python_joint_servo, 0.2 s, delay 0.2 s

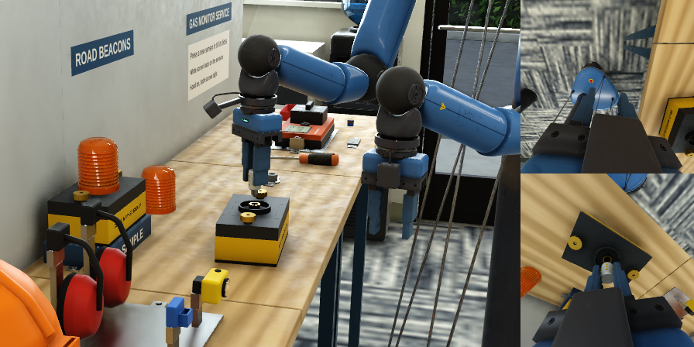R joints -25 19 90 0 -109 -168, 504 -20 989, 0 0 -100, -22 98 0, 23. L joints 9 -6 119 0 -113 36, 379 264 972, -1 0 -100, 71 -71 0, 43. Torso joints 807. Base. Camera 1061 1412 1426, -35 -90 -27, -93 36 3
right.servo_j([-0.432, 0.336, 1.574, 0.000, -1.908, -2.931])
right.gripper.move(0.023)
left.servo_j([0.160, -0.111, 2.080, 0.001, -1.974, 0.623])
left.gripper.move(0.043)
torso.move(0.807)
base.move(0.000, 0.000, 0.000)

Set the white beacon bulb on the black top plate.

right.servo_j([-0.431, 0.325, 1.554, 0.000, -1.877, -2.931])
right.gripper.move(0.019)
